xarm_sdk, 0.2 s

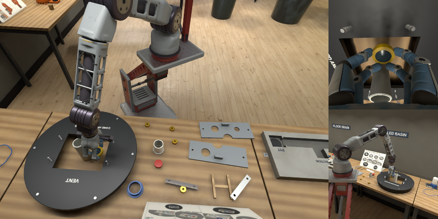R 474 -540 84, -7 -10 -99, 82 -57 0, 41, tips 18 -28 146, 18 29 147, -18 13 143, -18 -12 143. Base. Camera 968 -509 836, -55 36 -75, 52 85 3
arm.set_servo_cartesian([474.0, -540.5, 83.9, 180.0, 6.8, 55.5])
arm.set_gripper_position(277)
arm.move_thumb(18.4, -28.1, 146.4)
arm.move_index(18.4, 29.0, 146.6)
arm.move_middle(-18.4, 12.7, 143.4)
arm.move_ring(-18.4, -12.0, 142.7)
base.move(0.0, 0.0, 0.0)

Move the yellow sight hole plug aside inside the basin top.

arm.set_servo_cartesian([461.3, -530.5, 103.9, 180.1, 7.9, 54.6])
arm.set_gripper_position(174)
arm.move_thumb(18.2, -13.9, 142.4)
arm.move_index(18.4, 7.0, 140.1)
arm.move_middle(-18.4, 12.0, 143.4)
arm.move_ring(-18.4, -10.4, 142.2)
